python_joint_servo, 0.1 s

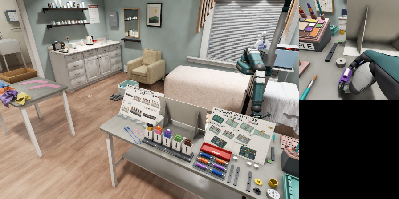R joints -90 98 56 -22 49, 29 695 23, -45 35 -82, 61 79 0, 24, tips 16 19 124, 15 74 125, 6 44 65. Torso joints 904. Base. Camera 720 1999 958, 17 -87 -46, -98 -20 1
arm.servo_j([-1.565, 1.703, 0.971, -0.388, 0.856])
arm.gripper.move(0.024)
arm.move_thumb(0.016, 0.019, 0.124)
arm.move_index(0.015, 0.074, 0.125)
arm.move_middle(0.006, 0.044, 0.065)
torso.move(0.904)
base.move(0.000, 0.000, 0.000)

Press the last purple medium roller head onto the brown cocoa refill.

arm.servo_j([-1.563, 1.574, 1.126, -0.414, 0.854])
arm.gripper.move(0.010)
arm.move_thumb(0.018, 0.046, 0.117)
arm.move_index(0.018, 0.048, 0.118)
arm.move_middle(0.006, 0.045, 0.063)
base.move(0.000, 0.000, -0.001)
